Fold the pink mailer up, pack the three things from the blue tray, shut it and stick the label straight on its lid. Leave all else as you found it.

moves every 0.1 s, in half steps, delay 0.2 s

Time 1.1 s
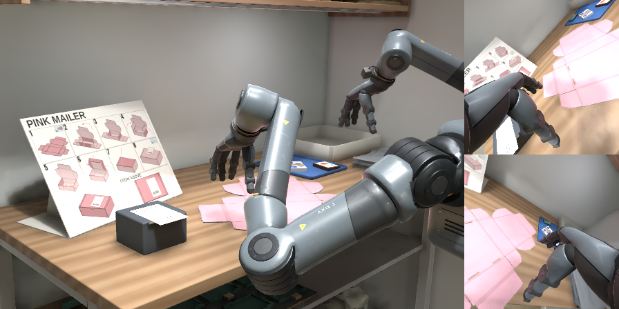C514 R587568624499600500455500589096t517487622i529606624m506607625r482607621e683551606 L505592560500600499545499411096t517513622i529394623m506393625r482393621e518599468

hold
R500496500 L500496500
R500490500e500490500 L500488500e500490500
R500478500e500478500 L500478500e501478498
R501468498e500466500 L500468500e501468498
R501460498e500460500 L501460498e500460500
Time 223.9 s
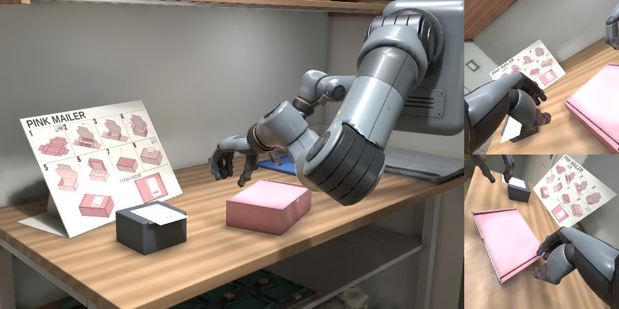C514 R538592620511598487401510493026t517526623i525568625m506568624r485569621e644539654 L500589556485595527573529438026t516475624i525432625m506432624r485432621e542551439

R501500498 L448492444500506500500e554508482
L448488435501506503500e556504483
L451484428502504505500e558500482
R500500500 L453482425503502508500e556498483
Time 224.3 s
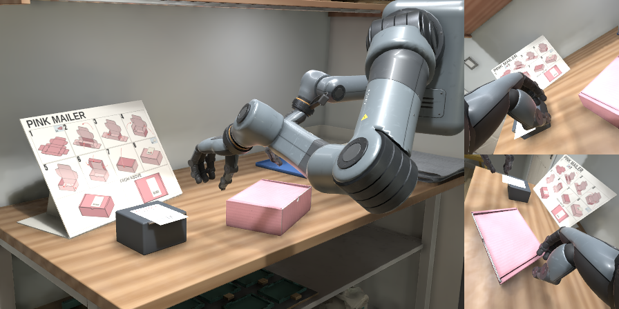C514 R538592620511598487401510493026t517526623i525568625m506568624r485569621e644540654 L489587545489595527570527434026t516475624i525432625m506432624r485432621e553552435

L458480427504502511500e552496486
L463480432504500511500e547494488
L471482443502500510500e537494489
L479484453502500510500e528496494
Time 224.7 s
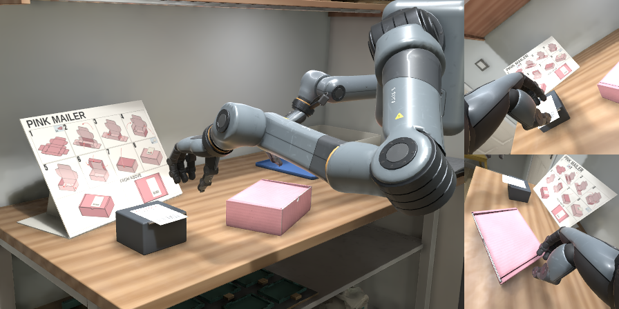C514 R538592620511598487401510493026t517526623i525568625m506568624r485569621e644539654 L479582527482593531567535434026t516475624i525432625m506432624r485432621e564551432

L488490471e520498497
L495496488499498502500e507500499
hold
hold
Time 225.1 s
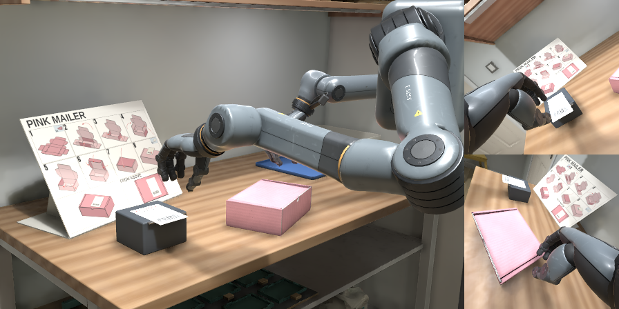C514 R538592620511599487401510493026t517526623i525568625m506568624r485569621e644539654 L477580522479592532566537435026t516475624i525432625m506432624r485432621e568550431

hold
hold
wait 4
L520518501512498508500
L535536502523496516500
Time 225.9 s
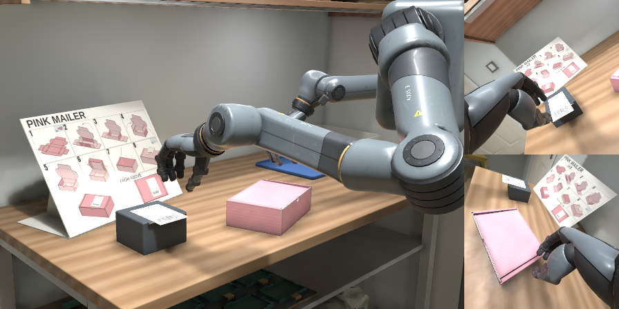C514 R538592620511598487401510493026t517526623i525568625m506568624r485569621e644540654 L477581522479593531566537435026t516475624i525432625m506432624r485432621e568550431

L527540500528498521500
L511538501528504521500
L499538502526508520500
L494540499525508517500
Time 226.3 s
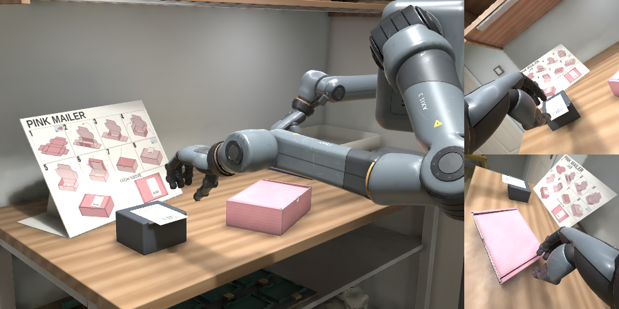C514 R538592620511598487401510493026t517526623i525568625m506568624r485569621e644540654 L481587523468583545561555443026t516475624i525432625m506432624r486432621e580552432

L495540497527508518500
L498536499527508518500
L497536501526508520500
L490538506526508520500
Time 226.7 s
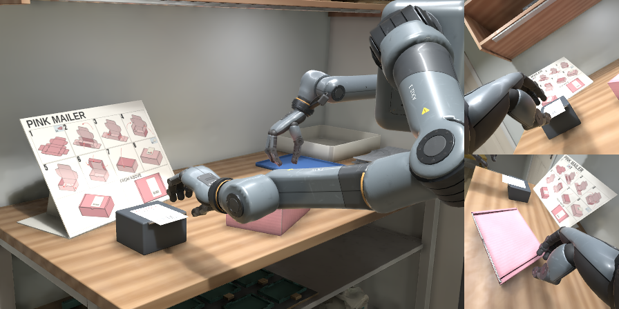C514 R538592620511598487401510493026t517526623i525568625m506568624r485569621e644540654 L480595524460568562549573451026t516475624i525432625m506432624r485432621e569545428

L477540520524506519500
L467538535520506517500
L465522538
L469508534504500502500
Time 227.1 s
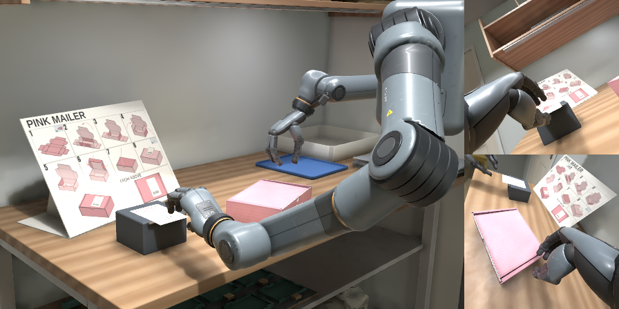C514 R538592620511599487401510493026t517526623i525568625m506568624r485569621e644540654 L475604528455547576533588465026t516475624i525432625m506432624r485432621e557553435

L479500523
L488498514
L493498505
hold
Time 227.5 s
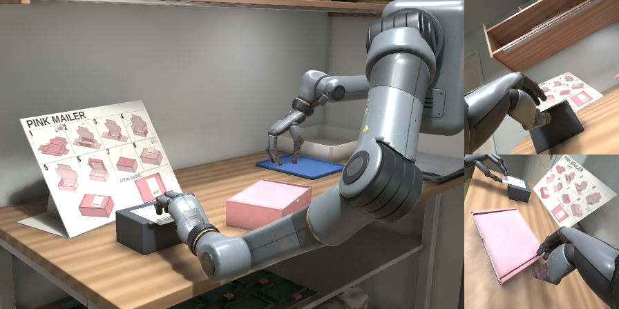C514 R538592620511598487401510493026t517526623i525568625m506568624r485569621e644540654 L471605534455545577532589467026t516475624i525432625m506432624r485432621e553557439

hold
hold
Lt500497500i500504500m500502501r500503500
L500500500t500495500i499506500m500504501r500505500
Lt500495500i499506500m500505500
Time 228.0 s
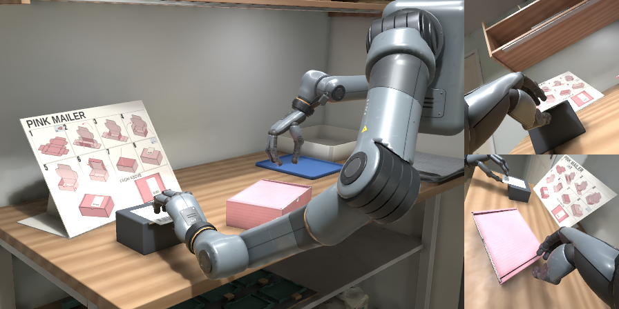C514 R538592620511598487401510493026t517526623i525568625m506568624r485569621e644540654 L470605534455545577532589467026t516474624i525433625m506432624r486432621e553557439

Lt500495500i499506500m500506500r500505500
Lt500495500i499506500m500506500r500505500
Li499506500m500505500r500505500
Lt500495500i499507500m500506500r500505500
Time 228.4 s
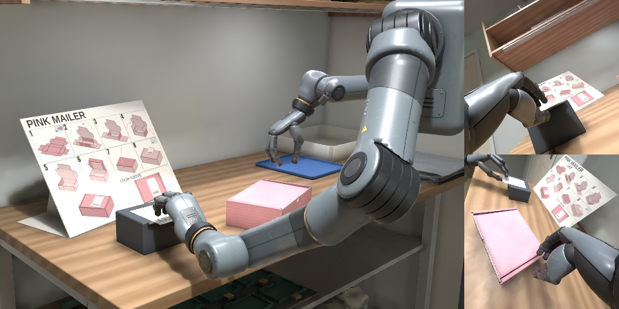C514 R538592620511598487401510493026t517526623i525568625m506568624r485569621e644540654 L470605534455545577532589467012t517468624i525440625m506439625r486438621e553557439

Lt500495500i499507500m500506500r500505500
Lt500495500m500506500r500505500
Lt500495500i500503499m500505499r500505500
Lt500499499i500503499m500501499r500505500
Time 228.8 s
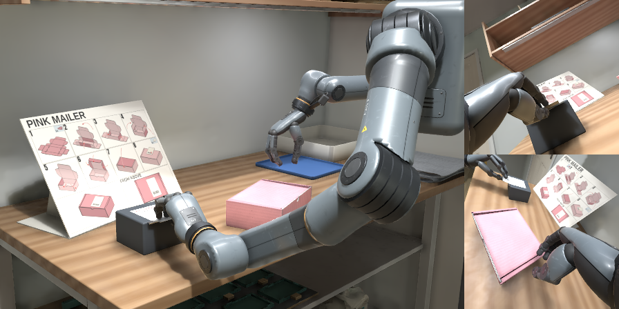C514 R538592620511598487401510493026t517526623i525568625m506568624r485569621e644540654 L470605534455545577532589467000t517463624i524447626m506446625r487444621e553557439

Lt501493498i500506498m500502499r501507500
Lt502487495i499509497m500504498r500502499
Lt502483494i499511496m500505498r500504498
Li499509496r500504498
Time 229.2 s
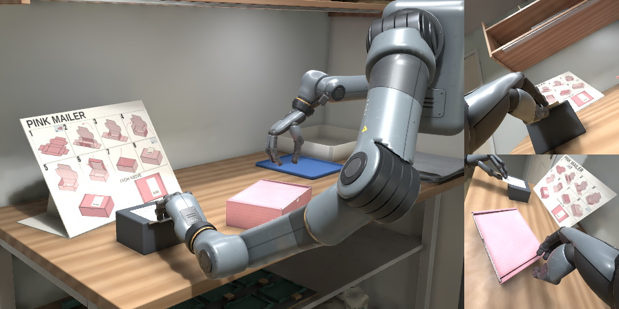C514 R538592620511598487401510493026t517526623i525568625m506568624r485569621e644540654 L470605534455545577532589467000t516462624i524449625m506447625r487448622e553557439

Li499510496r500503499
Le492494498
Lr500504498e479484494
Le469474491
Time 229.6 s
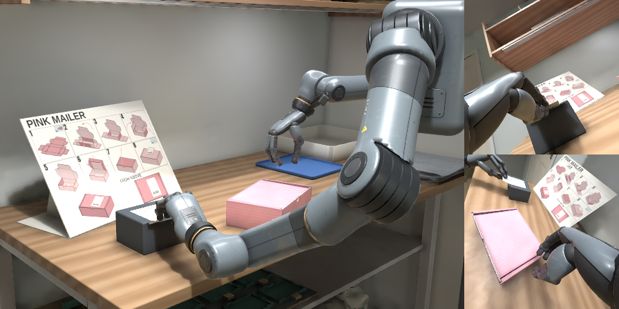C514 R538592620511598487401510493026t517526623i525568625m506568624r485569621e644540654 L470605534455545577532589467000t516462623i524450625m506447625r487448622e552557439

Le464470491
Le465470494
hold
hold
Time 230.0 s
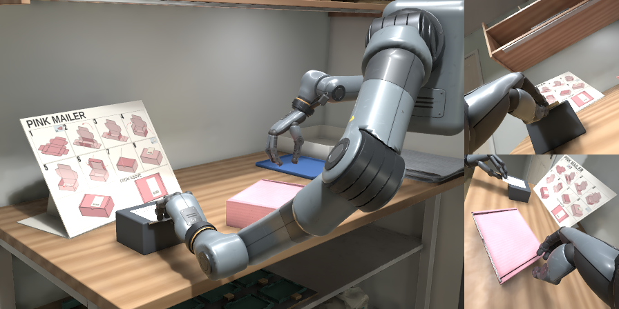C514 R538592620511598487401510493026t517526623i525568625m506568624r485569621e644540654 L470605534455545577532589467000t516462623i524450625m506447625r487448621e545551438

L500500500
L500498500
hold
L501498498
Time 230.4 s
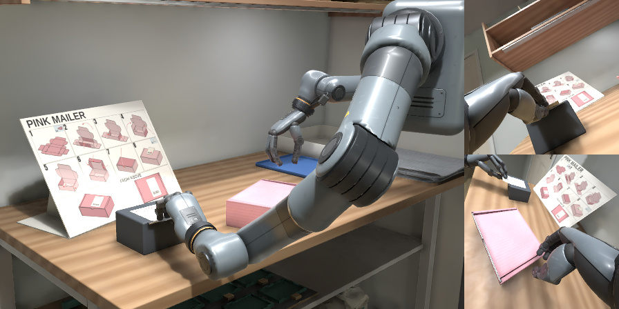C514 R538592620511598487401510493026t517526623i525568625m506568624r485569621e644540654 L470604534455545577532589467000t516462623i524450625m506448625r487448621e544550438

hold
hold
hold
hold
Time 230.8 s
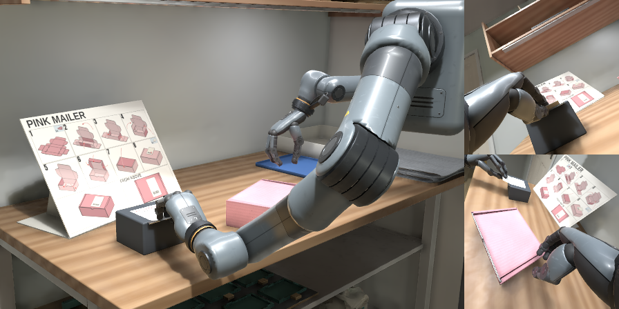C514 R538592620511598487401510493026t517526623i525568625m506568624r485569621e644540654 L470604534455545577532589467000t516462623i524450625m506448625r487448621e544550437

L504492497
L505480494
L514450485
L522418482e515438456
L534412499500498500500
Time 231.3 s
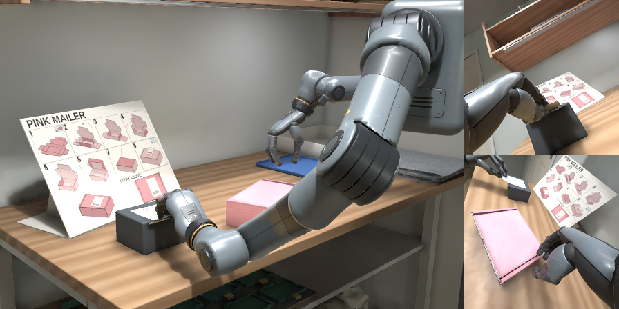C514 R538592620511598487401510493026t517526623i525568625m506568624r485569621e644540654 L470601533455546577532588467000t516461623i524450625m506447625r487450620e546546434

L545422523500496500500
L554448548500492500500
L560476567500490500500
L564490577502488501500t504486495e563574525
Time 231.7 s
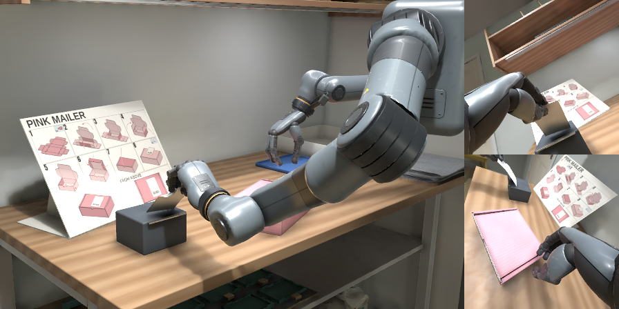C514 R538592620511598487401510493026t517526623i525568625m506568624r485569621e644540654 L480584536453546575534588467000t516460623i524450625m506447625r487451620e554540428

L561494578502488501500
L561498578499490502500
L563498579497490501500
L563498579500490500500e565564562
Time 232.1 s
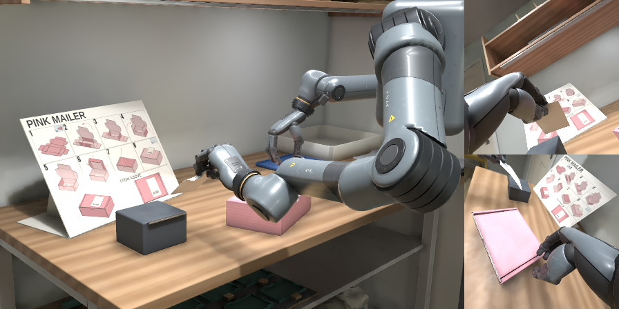C514 R538592620511598487401510493026t517526623i525568625m506568624r485569621e644540654 L494582553446545571536589471000t517461623i524450625m506447625r487451620e569557436

L563496579500490500500e552552562
L564500577498490499500
L568502575500490500500
L572504570500490500500
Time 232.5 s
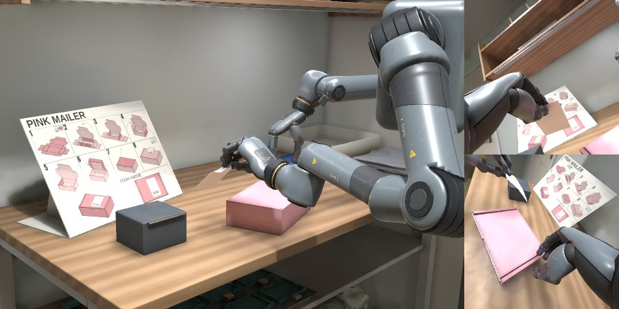C514 R538592620511598487401510493026t517526623i525568625m506568624r485569621e644540654 L506581569441545567538589473000t517461623i524450625m506447625r487451620e582569450

L576504567500490500500
L577508564500490500500
L578508559500490500500
L563506548500492500500
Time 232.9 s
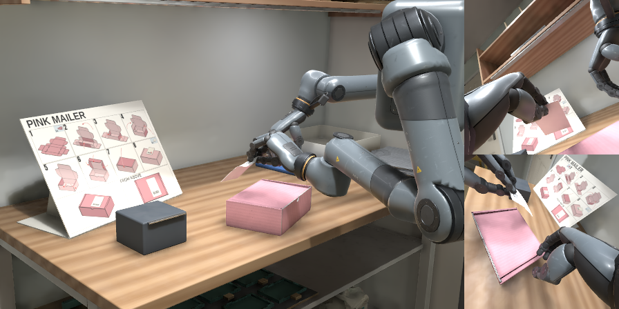C514 R538592620511598487401510493026t517526623i525568625m506568624r485569621e644540654 L522582584436545562540589477000t517461623i524450625m506447625r487451620e590575463

L545504534500496500500
L526504520500498500500
L512502508
hold
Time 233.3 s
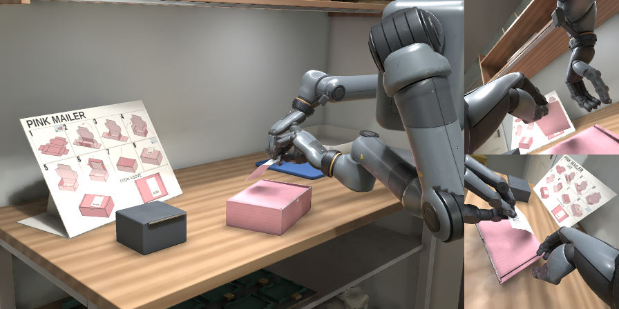C514 R538592620511598487401510493026t517526623i525568625m506568624r485569621e644540654 L535583593433545559541589479000t517461623i524450625m506447625r487451620e594577470

L500500500
hold
hold
L496512503504496497500
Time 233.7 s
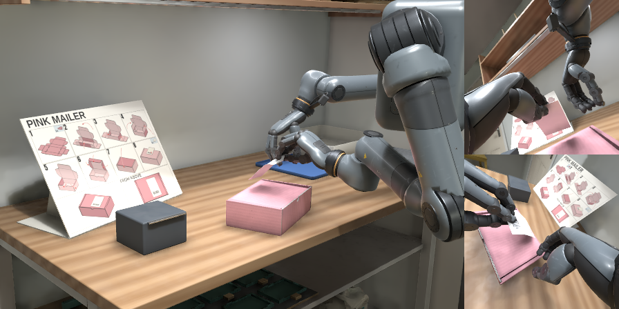C514 R538592620511598487401510493026t517526623i525568625m506568624r485569621e644540654 L536584594432545558541589479000t517461623i524450625m506447625r487451620e594577471

L495522506509492496500t503486495m500505497
L494526508512492495500
L496526507511494496500
L504528502
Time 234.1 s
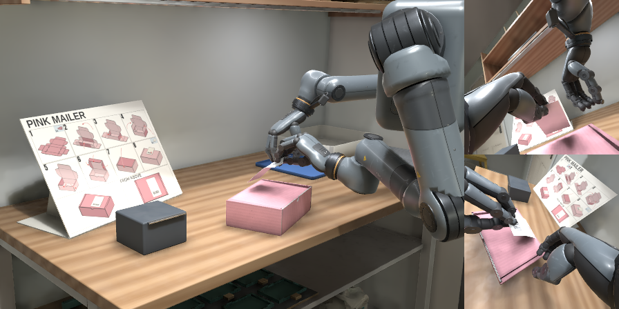C514 R538592620511598487401510493026t517526623i525568625m506568624r485569621e644540654 L535587595431544558544589484000t517461623i524450625m506447625r487451620e593578474

L510530494503498499500e487504500
L513532491e487502495
L515532492
L515532492
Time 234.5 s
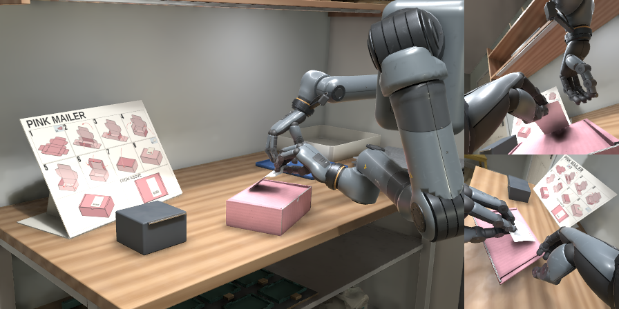C514 R538592620511598487401510493026t517526623i525568625m506568624r485569621e644540654 L536594594431543558545588489000t517461623i524450625m506447624r487452620e590579474

L514534494
L509528496
L505520498
L503512499
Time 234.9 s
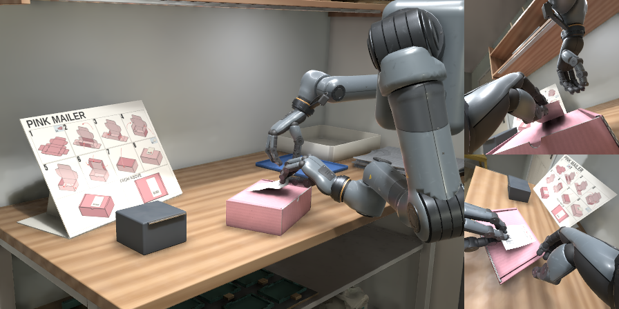C514 R538592620511598487401510493026t517526623i525568625m506568624r485569621e644540654 L539601593431543558545589489000t517461623i524450625m506447624r487452620e589579474

hold
L501502498
hold
L500500500
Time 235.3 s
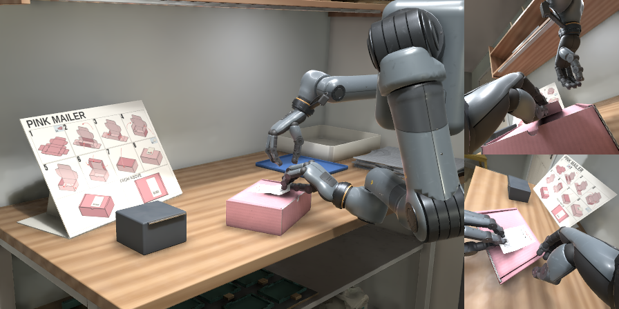C514 R538592620511598487401510493026t517526623i525568625m506568624r485569621e644540654 L539602593431543558545588489000t517461623i524450625m506447624r487451620e588579474

hold
R497500496
R481502475504502497500 L502500501500502500500
R466504452506502496500
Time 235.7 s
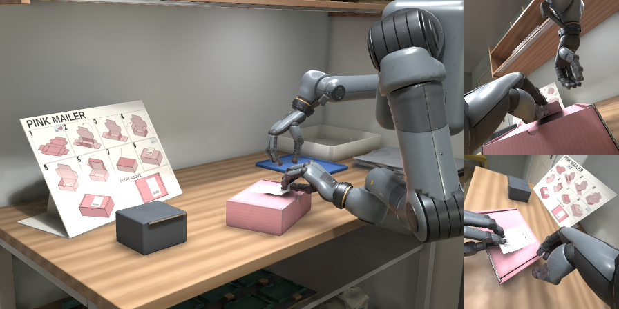C514 R538592620511598487401510493026t517526623i525568625m506568624r485569621e644540654 L539602593431543558545588489000t517461623i524450625m506447624r487451620e589579474

R456504440506502496500 L503500499
R456506440506504496500
R460506442508504497500
R462508443508502497500
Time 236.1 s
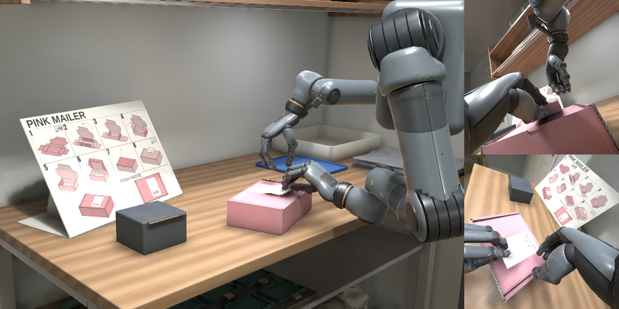C514 R529593608514599491401514495026t517526623i525568625m506568624r485569621e630550651 L540602593431543558545588489000t517461623i524449625m506447624r487451620e588579474

R473526452506502496500
R486542466 L500500500500502500500
R496544482
R500534496
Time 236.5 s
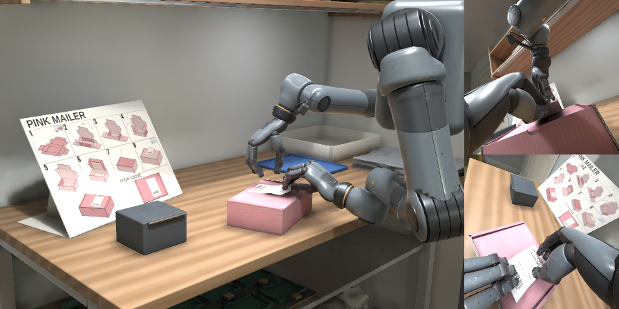C514 R524598599516599495401516498026t517526623i525568625m506568624r485569621e619557646 L540602593431543559545588488000t517461623i524449625m506447624r487451620e588579474

R502524501
R502516501
R504516502
Rm500502501
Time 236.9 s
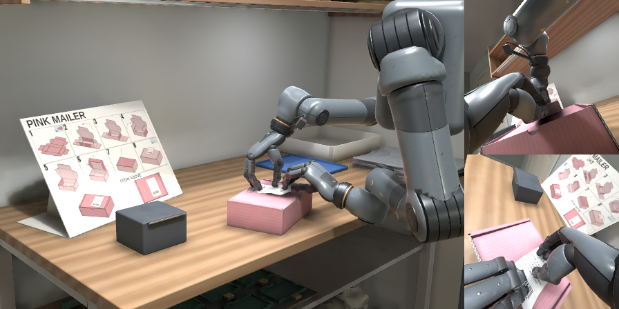C514 R523603598515599495401515498024t517526623i525566624m506566624r485569621e620558645 L540602593431543559545588488000t516461623i524449625m506447624r487451620e588579474

Ri500503500
Ri500504501m500503502
R504514502m500504502 Lt502489496i499507497m500504498
R504516502 L499496502t501496499i500502499m500501499
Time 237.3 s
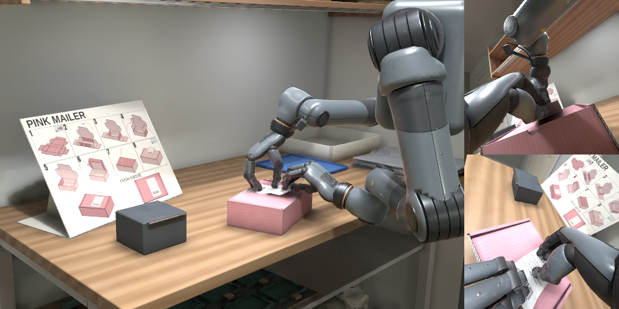C514 R523603598515599495401514498024t517526623i525566624m506566623r485569621e620558644 L540602593431543559545588488000t517461623i524449625m506447624r487451620e588579474

R504518502i500505501m500505502 L496494503t500501500i500499500m500499500r500499500
L496494503t500502500i500499500m500499500r500498500
Ri501506502m500506503 L496494503t500502500i500498500m500498500r500497500
Ri501507502m500507503 L496494503t500502500i500498500m500497500r500497500
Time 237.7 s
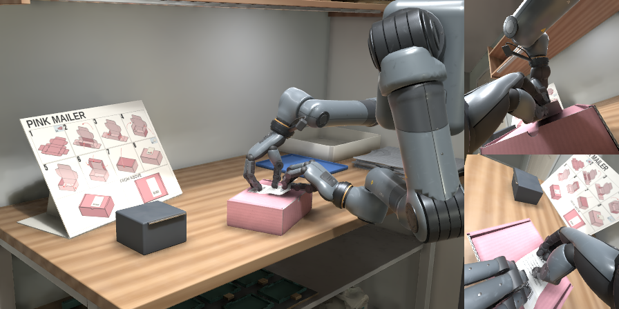C514 R523603598514599495401514498024t517525623i525565624m506566623r486568621e620559644 L540602593431543559545589488000t516462623i524448625m506446624r487451620e588579474

L496494503t501505500i501492500m500494500r499492500
Rt499500500i501508502m500508503 L500496500t501509500i501487501m500492500r499489501
L504498497t502510500i501491500m500493500
Ri501509502m500509503 L508498497t502507499r499493501
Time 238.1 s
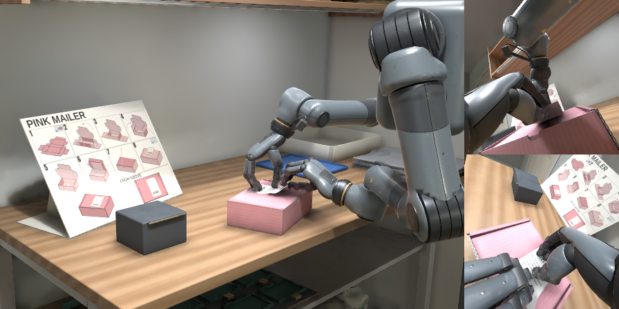C514 R523603598514599495401514498024t517525623i525565624m506566624r486568621e620559644 L539600593431543559545589488007t516467624i524444625m506442624r487445620e589579474

Rm500509504 L511498496t502503499
Rt500500501i501510502m500510504 L513498496t503500499
Ri501511502 L517498493t503498499
Ri501512502m500512504 L523496489t503497499
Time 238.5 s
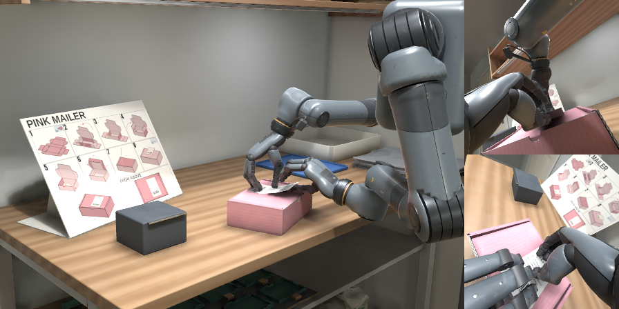C514 R523603597514599495401514498023t516525623i525565624m506565624r486568621e620559644 L540600593431542559545589488024t515477623i525437625m506437624r486437621e589579473

R503520504 L531496487t503496500
Ri501513502m500513504 L530496489t503495500
Rt500500499i501514502m500514504 L527498491t503495500
Rm500515504 L519498494t503495499
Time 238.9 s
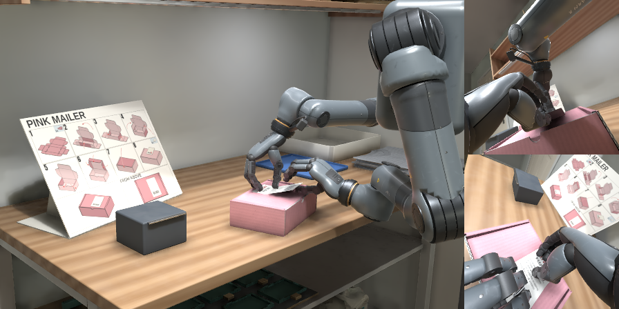C514 R523603597514599495401514497023t516525624i525565624m506565623r486568621e620559644 L544600590431542559544589488022t516476624i525437625m506437624r486436621e591578471

Ri501515502 L511498496t503495499
Ri501512502m500513504 L505500498
hold
Lt499499500
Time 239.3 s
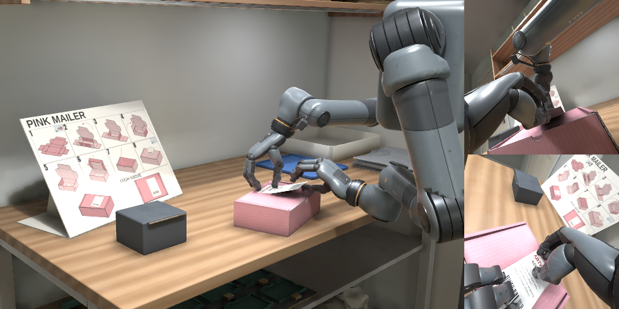C514 R523603597514599495401513498027t517525623i526570625m506569624r486568621e620559644 L547599589431542559545589488018t518471623i525437625m506437624r486436621e592577470

Rm500511504
Ri501509501m500510503 Lt498500501
Ri501508501
Rm500510503 L494502504
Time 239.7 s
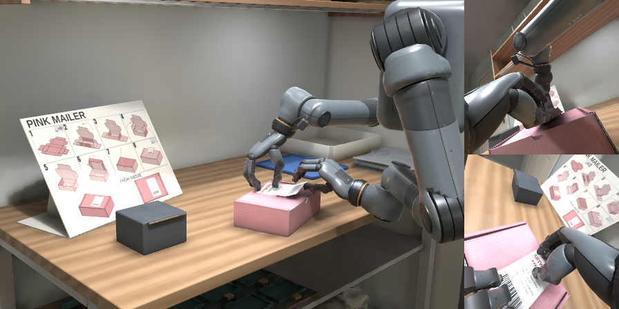C514 R523603597513599495401513498028t517525623i526570625m506570625r486568621e620559644 L548599589431543559545589488017t518470623i525437625m506437624r486436621e592577470

Ri501507501 L489502504
Ri501507502m500509504
L495502502
Ri501506502
